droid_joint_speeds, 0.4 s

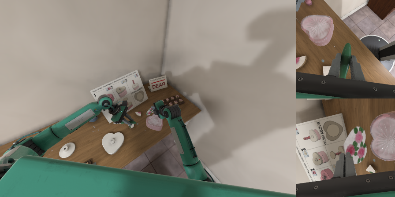R joints 11 -1 -26 107 16 -68 -104, 588 29 182, 58 52 -63, -47 -42 -78, 1. L joints 23 47 -39 115 -99 76 -54, 456 164 180, -7 -61 -79, -99 13 -1, 21. Torso joints 810. Base. Camera 133 11 780, 67 8 -74, 12 -99 0

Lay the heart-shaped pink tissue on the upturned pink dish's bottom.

[-0.04, 0.03, -0.01, -0.06, 0.01, 0.11, -0.02, 1.00, 0.00, 0.00, 0.00, 0.00, 0.00, 0.00, 0.00, 1.00, 0.000, 0.000, 0.000, 0.000]
